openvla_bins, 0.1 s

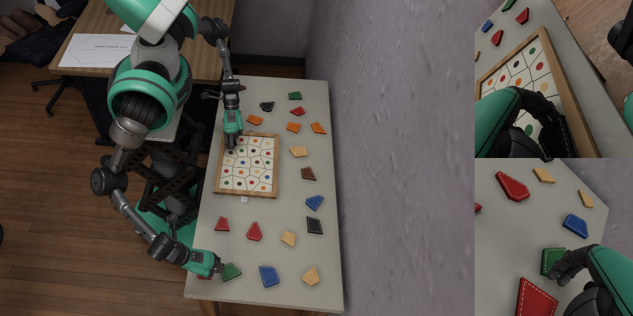R -104 350 1190, 0 62 79, 100 -1 1, 59, tips 15 10 124, 24 84 126, 6 84 125, -10 40 66, -21 39 59. L -30 -80 1528, 4 54 84, -2 -84 54, 64, tips 15 -7 124, 24 -86 125, 7 -86 126, -10 -42 58, -22 -41 52. Base. Camera 1196, 0 -61 -79

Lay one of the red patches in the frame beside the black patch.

128 128 128 128 128 128 156 128 128 128 128 128 128 128 128 128 128 128 128 128 128 128 128 128 128 128 128 129 132 128 128 128 128 128 128 128 128 128 128 128 128 128 128 128 128 128 128
